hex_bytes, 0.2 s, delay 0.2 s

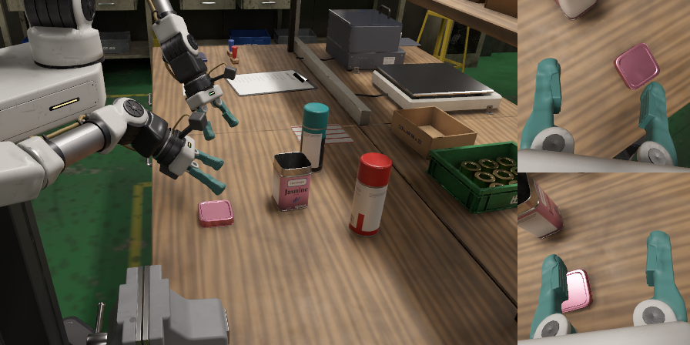R -64 451 736, 80 59 9, 11 0 -99, 72. L -71 451 940, 48 81 -33, -56 0 -83, 72. Camera 624, 2 52 86, 100 -3 0

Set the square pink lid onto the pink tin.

7168018A78008008000007558018EE800800800000
